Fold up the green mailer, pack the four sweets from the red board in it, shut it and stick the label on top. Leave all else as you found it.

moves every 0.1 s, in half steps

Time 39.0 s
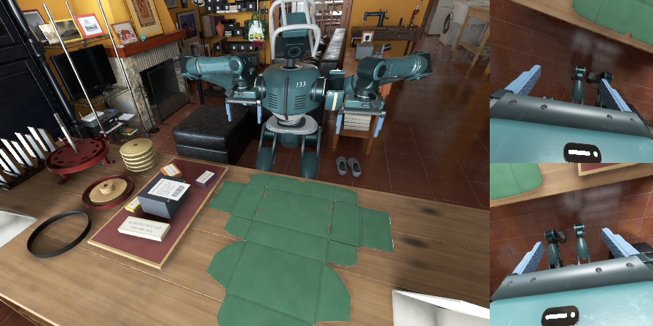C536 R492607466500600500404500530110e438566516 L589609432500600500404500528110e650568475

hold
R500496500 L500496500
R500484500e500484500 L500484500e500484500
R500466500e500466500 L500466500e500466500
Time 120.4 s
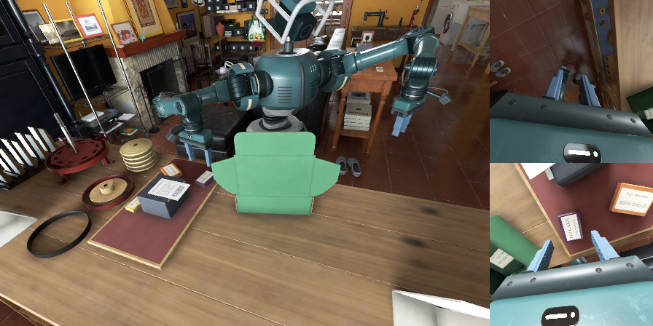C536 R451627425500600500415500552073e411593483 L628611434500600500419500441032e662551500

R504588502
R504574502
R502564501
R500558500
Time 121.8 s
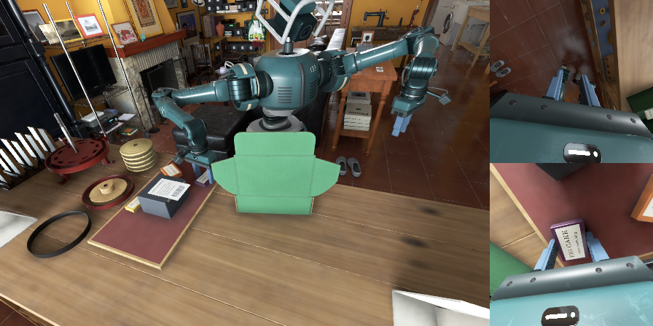C536 R452646425500600500415500552054e411589487 L628612434500600500419500441032e662552500

R500478500e503510499
R500454500
R500428500
R500408500
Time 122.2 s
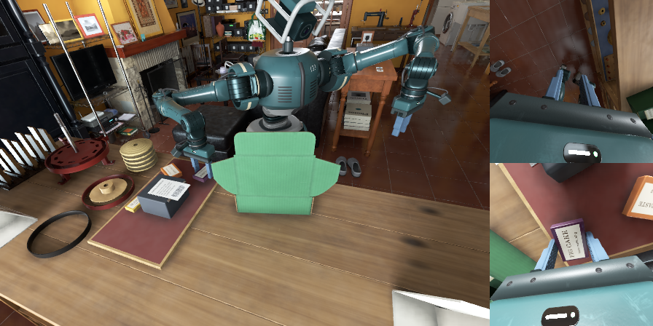C536 R452637425501600500415500552053e411590487 L628612434500600500419500441032e662551500

R500404500499500502500
R500416500e496480483
R500450500e499478488
R502482501
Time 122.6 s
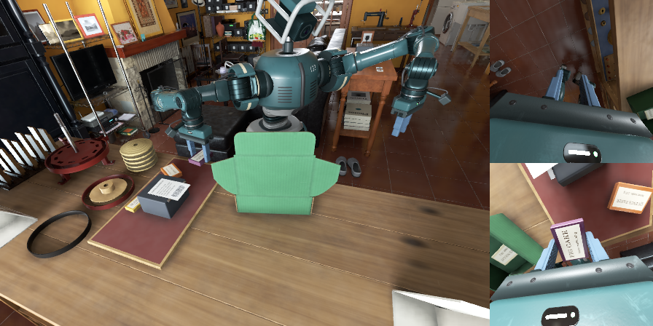C536 R452621425500600500415500552053e411587484 L628612434500600500419500441032e662551500

R500498500
hold
hold
R547500481500530500500e500476454
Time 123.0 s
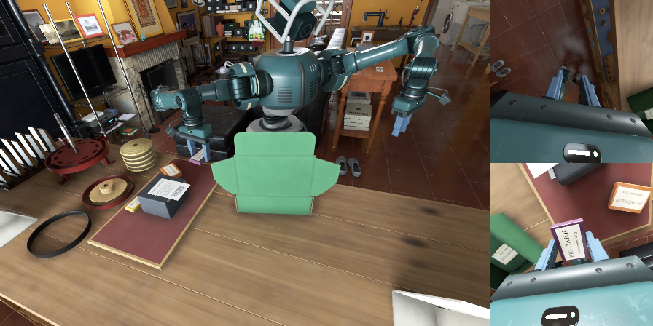C536 R452620425500600500415500552053e411586484 L628612434500600500419500441032e662551500

R595500463501558498500
R626500452501574498500
R631498450500578500500
R632500453500580500500
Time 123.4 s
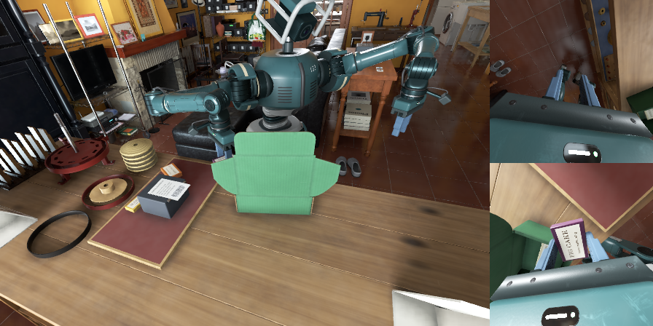C536 R477620415499600500455499589053e415580459 L627611434500600500419500441032e662551500

R631502450501580498500
R626512452499576497500e579482384
R614526458498570499500e580486402
R574554471498546499500
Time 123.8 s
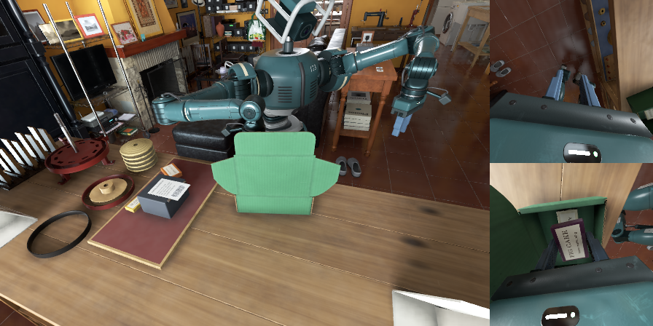C536 R502624405500600500505500600053e431577434 L628612434500600500419500441032e662551500

R534582487500522500500
R509586495
R503572499
R500552500499500497500
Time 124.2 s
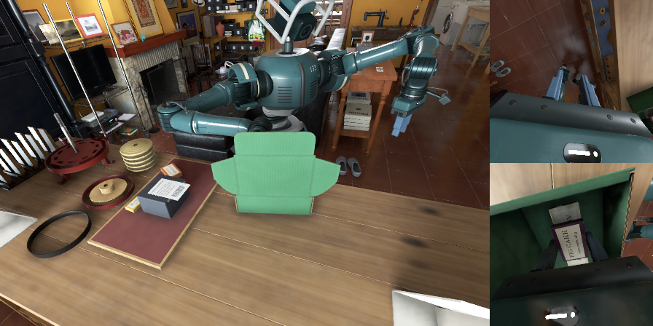C536 R504641404500600500510500600053e435582430 L628612434500600500419500441032e662551500

R498536499499500497515
R498520499
hold
hold
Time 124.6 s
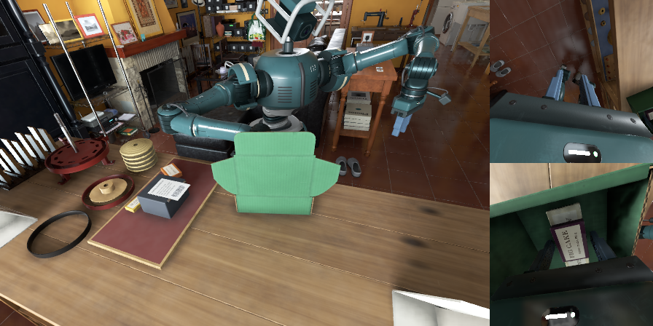C536 R504644404500600500510500600068e434583430 L628612434500600500419500441032e662551500

R500492500
R500454500
R497414501500502500506
R482392505499504502500
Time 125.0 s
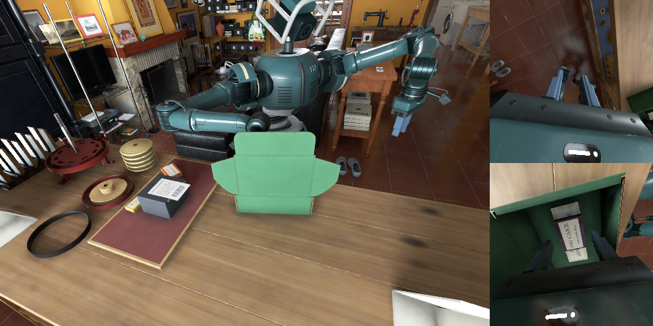C536 R504632404501600500511500599074e434581431 L628612434500600500419500441032e662551500

R461396514499510502500
R421430526500520500500
R384472541502530501500
R363496549502536501500
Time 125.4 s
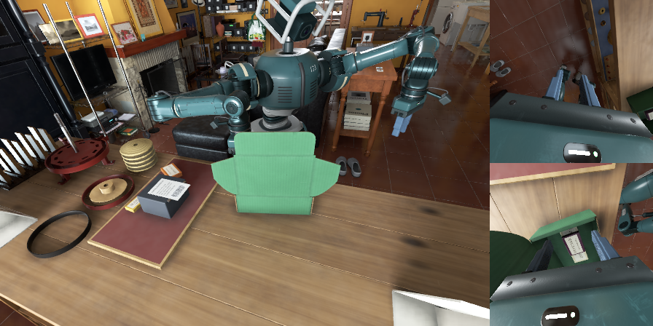C536 R485620411500600500527500596074e423578443 L627612434500600500419500441032e662551500

R360502550500536500500
R363504549500536500500e445518651
R363504549501536503500e464524648
R363504549502536501500e478522645
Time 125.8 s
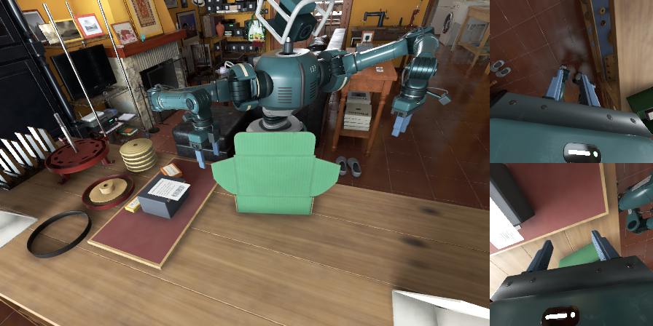C536 R457621422501600500551500586074e411582475 L628611434500600500419500441032e662552500

R363504549500536500500e493492641
R361504548501536503500e508474632
R361502548501536503500e516462614
R364502547502536501500e519468596
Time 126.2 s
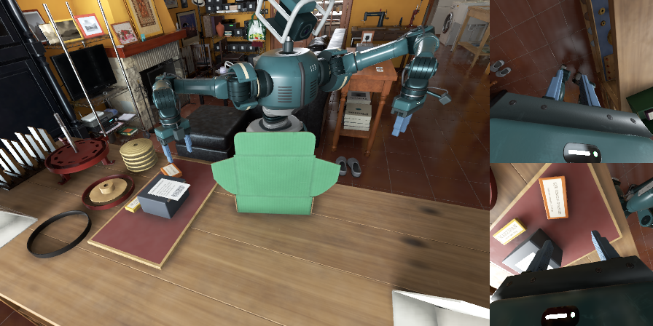C536 R428621433501600500571499570074e412579502 L628612434500600500419500441032e662551500

R376502544499532502500e520482570
R422502529499520502500e512498538
R471502511e504498511
Re500498500
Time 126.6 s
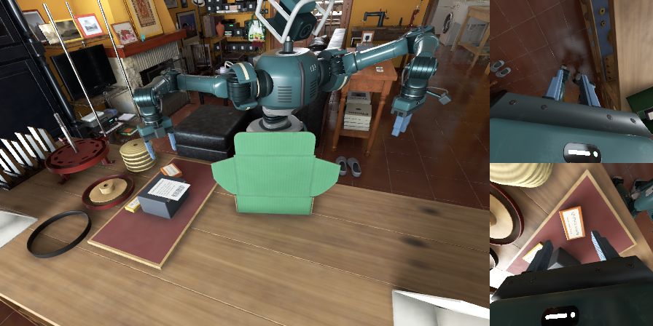C536 R415622438500600500579500561074e415577512 L628612434500600500419500441032e662551500

hold
hold
hold
hold
R504540502
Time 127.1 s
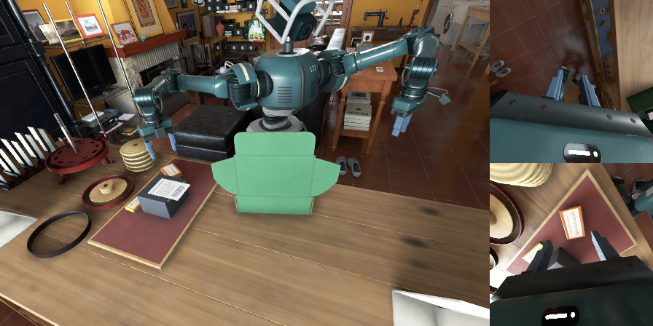C536 R415622438500600500579500561074e415577512 L628612434500600500419500441032e662551500

R505580504
R505588504e501518507
R503574503
R502564501
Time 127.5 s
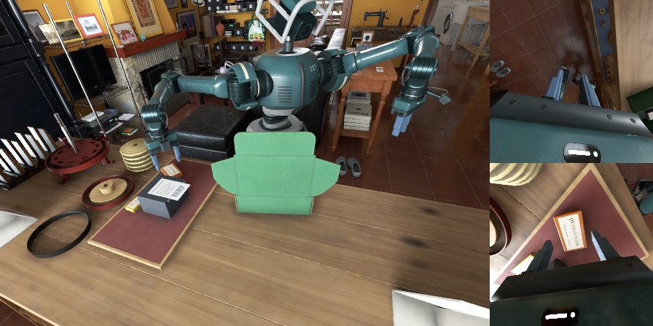C536 R416636439500600500579500561074e415579513 L627611434500600500419500441032e662551500

R500556500
R500534500
hold
hold
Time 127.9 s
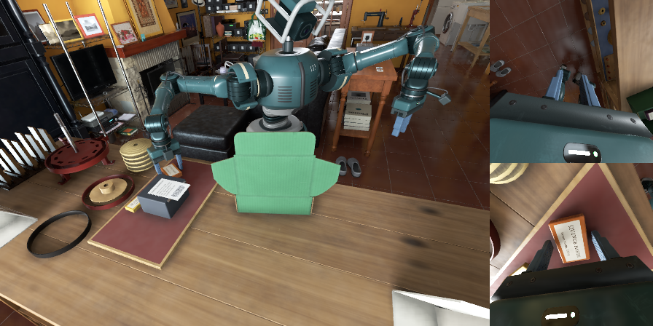C536 R416646439500600500579500561074e415580512 L628612434500600500419500441032e662551500

R500500500500500500477
hold
hold
hold
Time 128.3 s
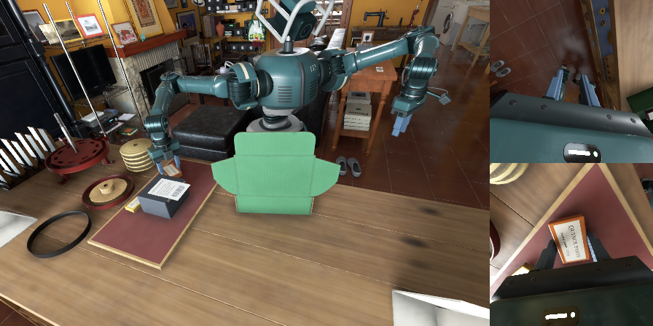C536 R416646439500600500579500561055e415580512 L628612434500600500419500441032e662551500

hold
hold
R500496500500500500497
R500478500
R500454500e503502503
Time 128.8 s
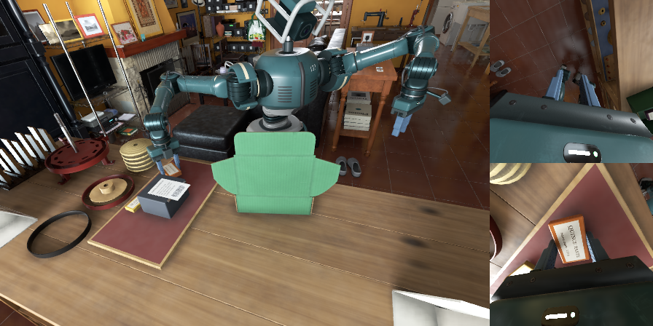C536 R416643439500600500579500561054e415579513 L627612434500600500419500441032e662551500

R500426500
R501406498
R500404500
R500416500e498490495
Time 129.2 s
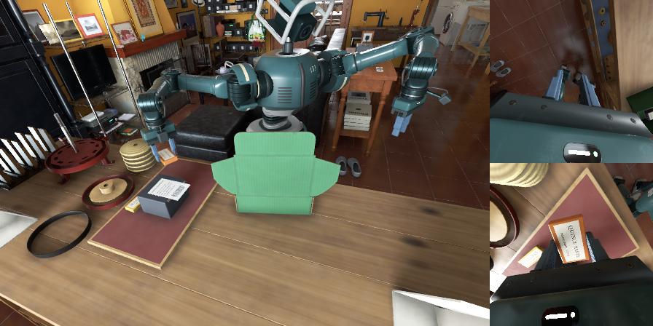C536 R416626439500600500579500561054e415577513 L628611434500600500419500441032e662552500

R500450500
hold
R500500500
R500500500
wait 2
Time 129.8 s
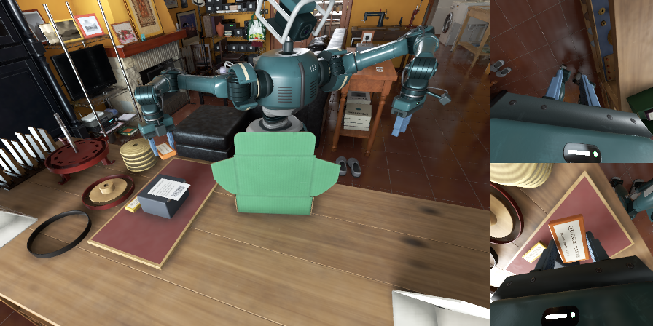C536 R416620439500600500579500561054e415576512 L628612434500600500419500441032e662551500

R553500479500486500500
R605500461500472500500
R634500449500466500500e479504419
R635500450500466500500e481506398
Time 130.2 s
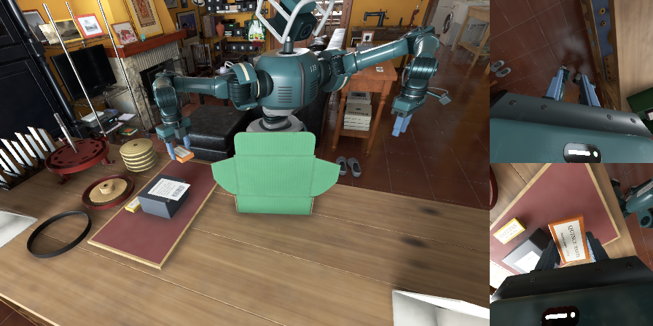C536 R436620430500600500567500575054e412576503 L628612434500600500419500441032e662551500

R635498450500464500500e487504381
R635500450501464498500e498504366
R635500452501464498500e511508356
R635500452499464497500
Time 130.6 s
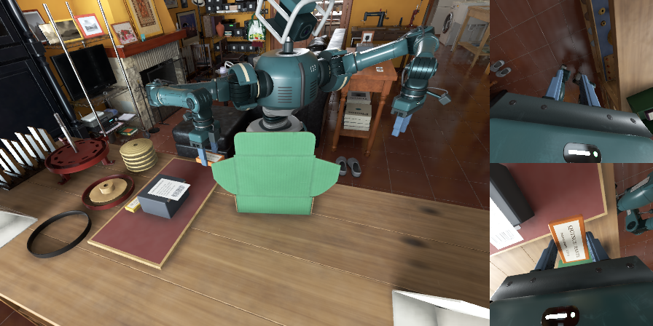C536 R464620420500600501545500589054e411577475 L627612434500600500419500441032e662551500

R635498450498464499500
R634500449500466500500
R634500449501464498500
R628508451499466497500e587514376
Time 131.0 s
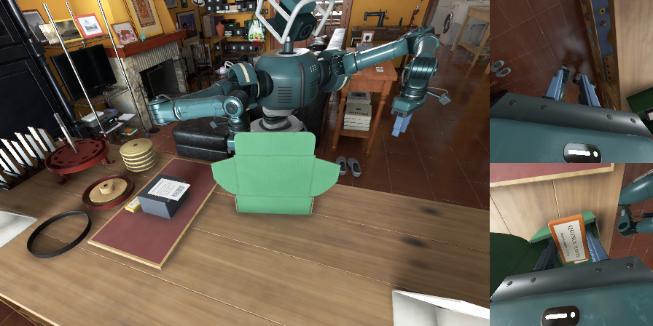C536 R492620409500600501520499598054e424581443 L628612434500600500419500441032e662551500

R601536464498474499500e573514414
R568566475498482499500e550520450
R532580488e515524485
R509572495
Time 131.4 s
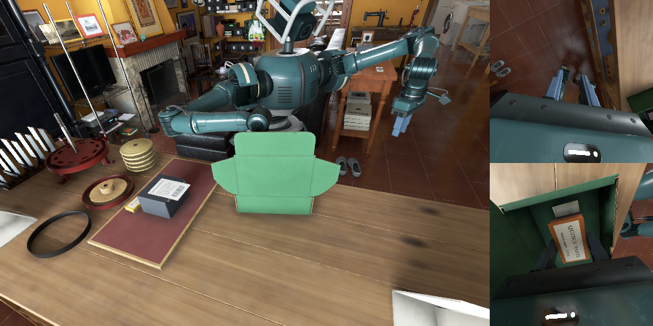C536 R504633404500600500510500600054e435585430 L628612434500600500419500441032e662551500

R499556502
R497540501500500500515
R498520499
hold
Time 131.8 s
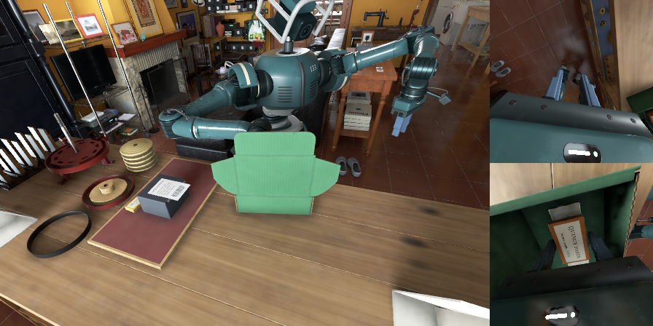C536 R504640404500600500510500600067e435588431 L628612434500600500419500441032e662551500

hold
R499494502
R500458500
R496418500500498500483
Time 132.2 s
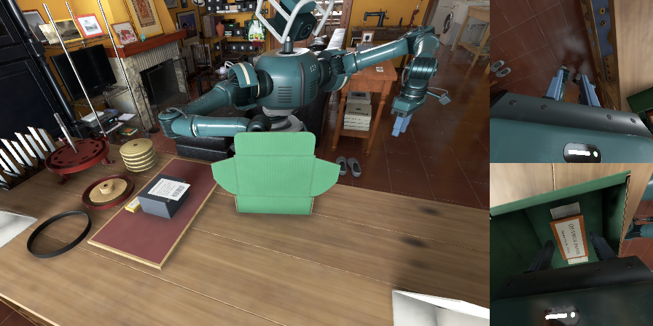C536 R504635404500600500510500600069e435587431 L628612434500600500419500441032e662551500

R472402509500490500500
R439414519498480499500
R402450529498468499500
R377484536499460497500
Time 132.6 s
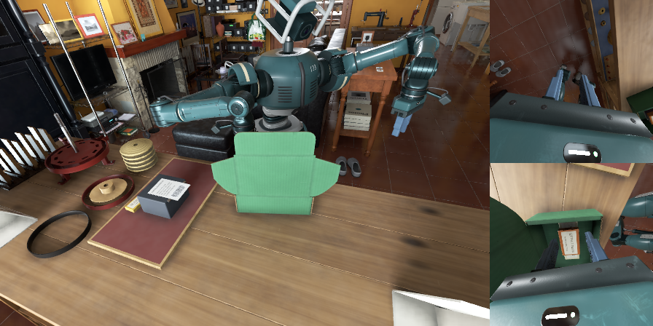C536 R489620409501600499492501600052e426582439 L628612434500600500419500441032e662551500

R364502536501456498500
R363502529500454500500
R359502517497452501500e455486633
R359502504498452499500
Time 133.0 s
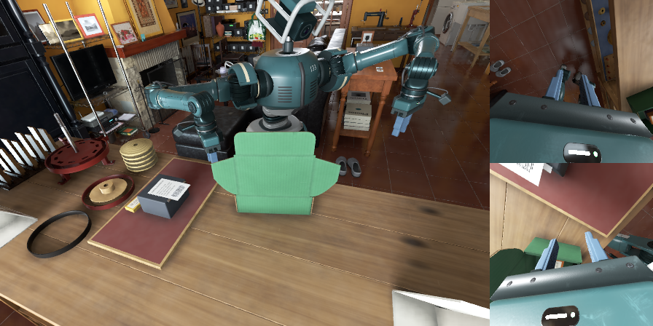C536 R464621414502600499464502593052e412577469 L628612434500600500419500441032e662551500

R359502488498454499500
R360502476497454501500
R360502465497454501500e498500525
R363504460497454501500e499502506
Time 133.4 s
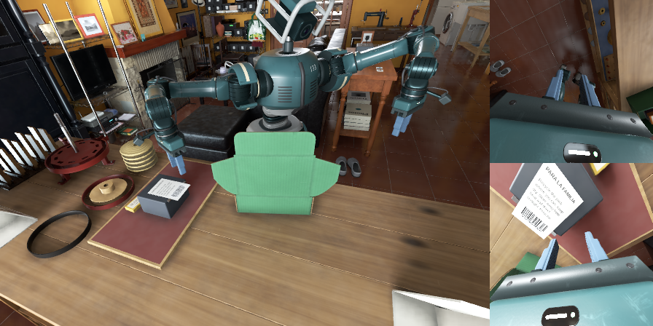C536 R431621410504600498433504574052e410576482 L628611434500600500419500441032e662551500

R362504457497454501500e500506489
R364502458497454501500
R368502457497456501500
R382502461497460501500
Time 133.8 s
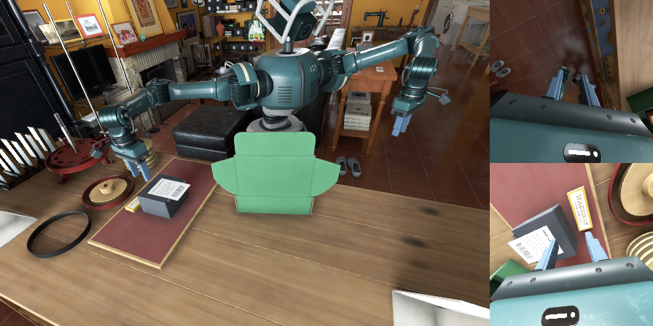C536 R403622402506600498414506550052e411577478 L628612434500600500419500441032e662551500

R427502477497474501500
R474500489
R498500495
R502500496
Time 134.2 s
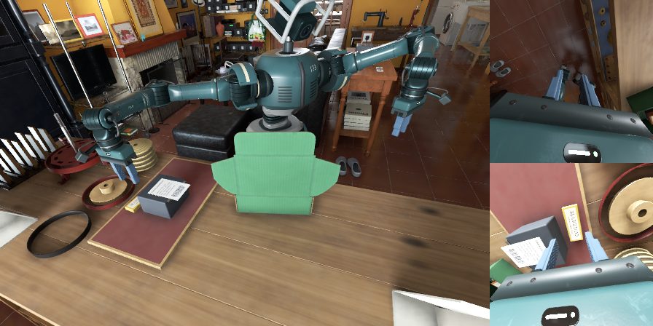C536 R396622401506600497410507543052e411577474 L628612434500600500419500441032e662551500

hold
hold
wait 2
R499524508
R497548516
